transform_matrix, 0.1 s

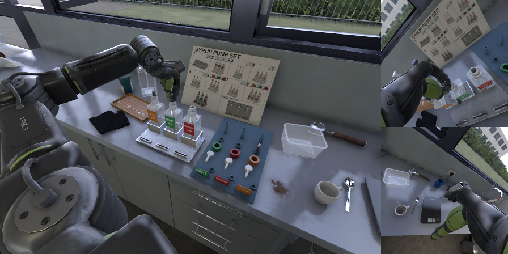R 585 -108 372, 0 0 -100, 100 0 0, 96, tips 15 -12 123, 21 106 124, 4 106 125, -13 107 122, -28 104 102. L 433 563 202, -2 2 -100, -94 -35 1, 3, tips 15 -37 124, 24 -55 125, 6 -56 126, -10 -43 56, -22 -42 51. Base. Head 48 41. Camera 79 65 579, 50 56 -66, 74 -67 0
right matrix: 0.000 1.000 -0.003 0.585 1.000 0.000 -0.001 -0.108 -0.001 -0.003 -1.000 0.372; gripper: 0.096; thumb: 0.015 -0.012 0.123; index: 0.021 0.106 0.124; middle: 0.004 0.106 0.125; ring: -0.013 0.107 0.122; little: -0.028 0.104 0.102
left matrix: 0.347 -0.938 -0.019 0.433 -0.937 -0.348 0.022 0.563 -0.028 0.010 -1.000 0.202; gripper: 0.003; thumb: 0.015 -0.037 0.124; index: 0.024 -0.055 0.125; middle: 0.006 -0.056 0.126; ring: -0.010 -0.043 0.056; little: -0.022 -0.042 0.051
base: 0.000 0.000 0.000
head: 0.840 0.712

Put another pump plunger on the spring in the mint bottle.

right matrix: 0.000 1.000 -0.002 0.584 1.000 0.000 -0.001 -0.108 -0.001 -0.002 -1.000 0.372
left matrix: 0.347 -0.938 -0.020 0.433 -0.937 -0.347 0.022 0.563 -0.028 0.011 -1.000 0.202; gripper: 0.007; thumb: 0.015 -0.034 0.124; index: 0.024 -0.058 0.125; middle: 0.006 -0.059 0.126; ring: -0.011 -0.043 0.056
